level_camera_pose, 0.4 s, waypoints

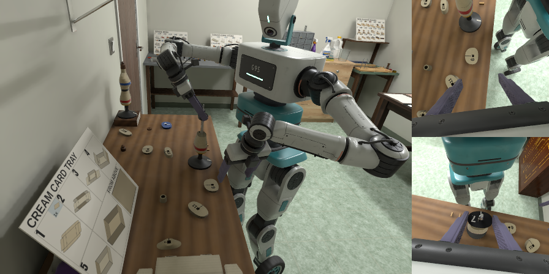R 16 421 960, 55 83 10, 17 0 -99, 61. L 133 527 693, -14 92 36, 94 0 34, 93. Base. Camera 667, 3 48 88, 100 -7 0
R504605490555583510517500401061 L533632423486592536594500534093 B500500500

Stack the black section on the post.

R504619490555583509516500401051
